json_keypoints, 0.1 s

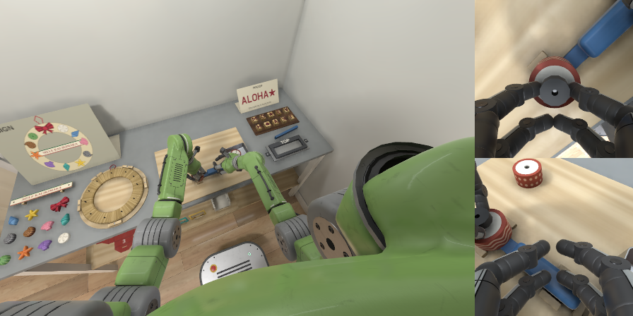R 545 -80 62, 55 47 -69, 65 -76 0, 5, tips 18 -11 146, 18 10 147, -18 10 147, -18 -11 147. L 518 48 62, 0 0 -100, -68 -73 0, 24, tips 18 20 147, 18 -19 147, -18 -7 142, -18 7 142. Base. Camera 97 -23 832, 50 -17 -85, -33 -94 0
{"right": {"points": [479.3, -136.7, 145.0, 536.5, -70.5, 61.9, 553.2, -89.7, 62.0], "thumb": [18.4, -11.0, 146.4], "index": [18.4, 10.4, 146.6], "middle": [-18.4, 9.9, 146.8], "ring": [-18.4, -11.1, 146.8]}, "left": {"points": [517.9, 48.0, 181.9, 503.1, 31.6, 62.0, 533.2, 63.5, 61.9], "thumb": [18.5, 20.4, 146.7], "index": [18.4, -19.5, 146.5], "middle": [-18.4, -7.1, 142.0], "ring": [-18.4, 6.8, 142.3]}, "base": [0.0, 0.0, 0.000]}

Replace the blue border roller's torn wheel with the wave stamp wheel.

{"right": {"points": [478.3, -136.4, 141.1, 535.2, -70.3, 57.7, 552.0, -89.7, 57.8], "thumb": [18.4, -11.4, 146.8], "index": [18.4, 10.8, 146.8], "middle": [-18.4, 11.9, 146.8], "ring": [-18.4, -9.7, 146.7]}, "left": {"points": [518.3, 48.0, 182.5, 508.1, 36.4, 62.5, 528.7, 58.7, 62.4], "thumb": [18.5, 20.4, 147.7], "index": [18.4, -18.5, 146.5], "middle": [-18.4, -8.1, 142.0], "ring": [-18.4, 7.8, 142.3]}, "base": [0.1, 0.0, 0.000]}
